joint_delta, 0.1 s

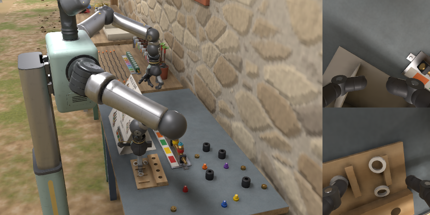R joints 68 46 -114 131 -46 -37 81, 294 -101 39, 7 29 -96, 24 93 29, 75, tips 0 -47 145, 23 100 131, 0 45 146, -23 101 131. L joints 110 52 -124 102 -70 8 -108, 520 339 200, 0 0 -100, 42 -91 0, 21, tips 0 21 129, 23 -102 130, 0 -18 131, -23 -102 130. Torso joints 860. Base. Camera -68 -1409 1006, 30 84 -45, 94 -34 0

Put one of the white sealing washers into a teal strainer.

R492501497508504487500501t500499500i500503497m500500501r500503497 L500500500500500500500501t500500500i500500500m500500500r500500500
